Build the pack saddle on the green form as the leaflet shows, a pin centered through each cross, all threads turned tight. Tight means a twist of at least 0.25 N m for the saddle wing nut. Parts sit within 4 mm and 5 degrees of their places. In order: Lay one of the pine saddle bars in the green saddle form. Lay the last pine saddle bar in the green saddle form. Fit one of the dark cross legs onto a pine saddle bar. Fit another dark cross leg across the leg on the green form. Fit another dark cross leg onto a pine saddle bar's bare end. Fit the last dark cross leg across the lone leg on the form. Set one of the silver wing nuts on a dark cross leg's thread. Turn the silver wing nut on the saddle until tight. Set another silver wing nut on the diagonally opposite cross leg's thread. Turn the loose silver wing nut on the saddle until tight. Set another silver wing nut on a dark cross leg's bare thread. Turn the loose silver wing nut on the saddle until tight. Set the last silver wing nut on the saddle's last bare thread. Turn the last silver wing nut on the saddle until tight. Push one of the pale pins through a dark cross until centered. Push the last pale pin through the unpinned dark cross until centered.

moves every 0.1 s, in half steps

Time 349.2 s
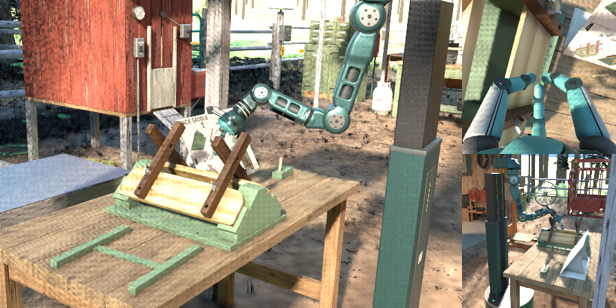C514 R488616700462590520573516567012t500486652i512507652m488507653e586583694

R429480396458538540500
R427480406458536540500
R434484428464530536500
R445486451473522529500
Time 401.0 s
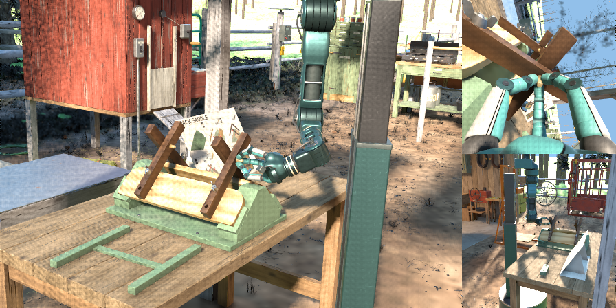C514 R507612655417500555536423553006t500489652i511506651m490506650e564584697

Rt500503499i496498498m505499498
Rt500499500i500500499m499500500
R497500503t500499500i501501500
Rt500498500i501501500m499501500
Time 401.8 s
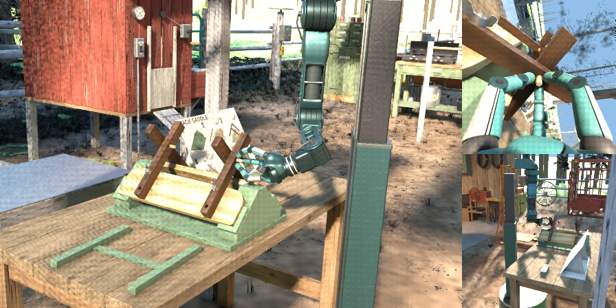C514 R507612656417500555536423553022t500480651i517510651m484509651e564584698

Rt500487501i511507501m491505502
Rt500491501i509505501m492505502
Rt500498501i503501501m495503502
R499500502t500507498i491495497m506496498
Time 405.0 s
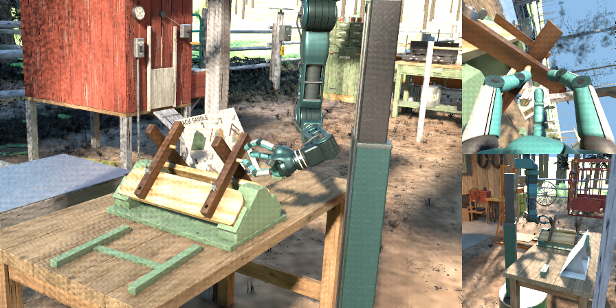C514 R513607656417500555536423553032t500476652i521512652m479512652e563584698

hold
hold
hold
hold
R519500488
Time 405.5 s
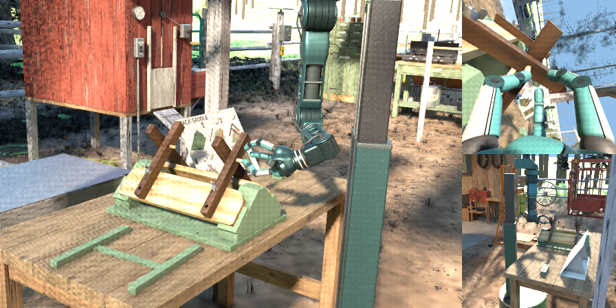C514 R513607656417500555536423553032t500476652i521512652m479512652e563584698

R537500475
R546500467
R542500471
R528500480
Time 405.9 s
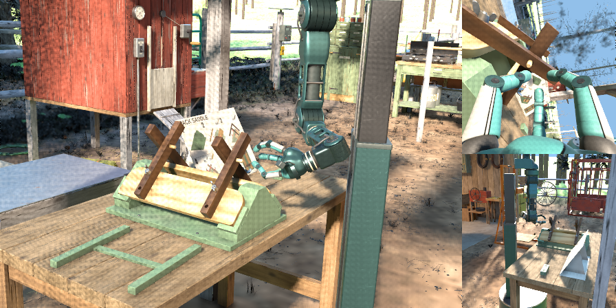C514 R520607651417500555536423553032t500476652i521512652m479512652e563585692

hold
hold
hold
hold
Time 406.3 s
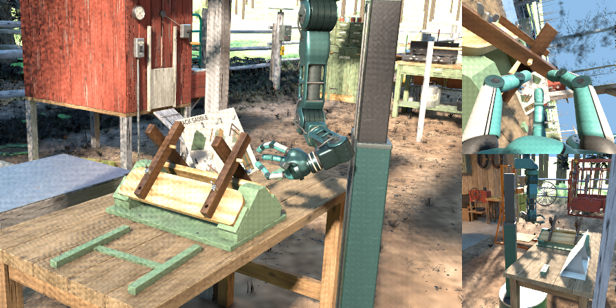C514 R522607649417500555536423553032t500476652i521512652m479512652e564585691

R501484479t500496500i503502500m497502500
R503466455t500491500i508505500m492504500
R505448432t500486500i512507500m488507500
R506440424t500485500i514508500m486508500
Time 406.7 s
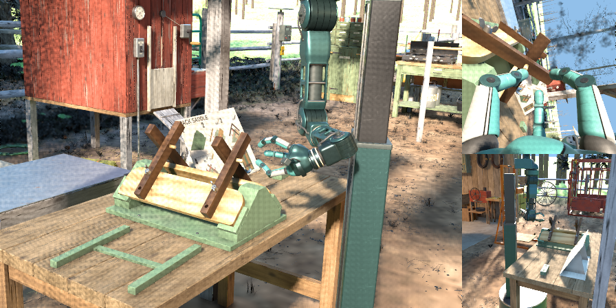C514 R523601642417500555536423553047t500468652i527516652m473516652e565584684

R506444430t500489500
R506456449
R504476472
hold
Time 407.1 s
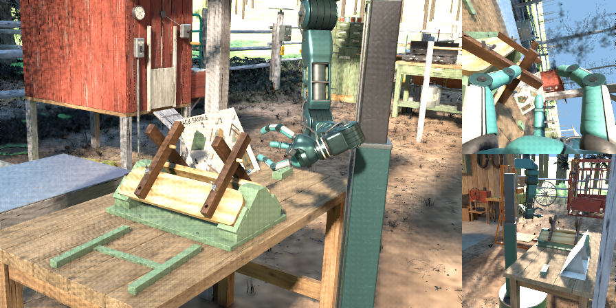C514 R524592630417500556536423553070t500457652i537522652m463522652e567583673

hold
R499500502
hold
hold
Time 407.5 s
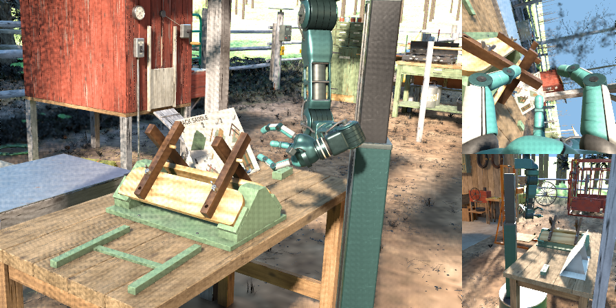C514 R524592631417500555536423553070t500457652i538522652m462522652e567583673

hold
hold
hold
hold
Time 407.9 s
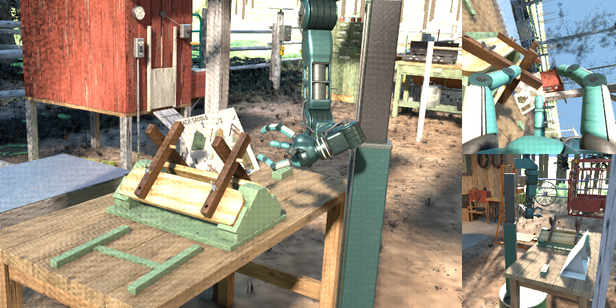C514 R524592631417500555536423553070t500457652i538522652m462522652e567583673

hold
hold
hold
hold
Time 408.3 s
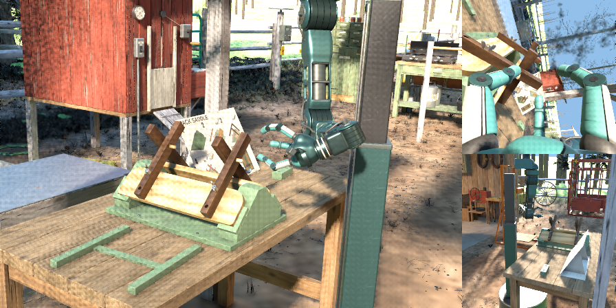C514 R524592631417500555536423553070t500457652i538522652m462522652e567583673

done
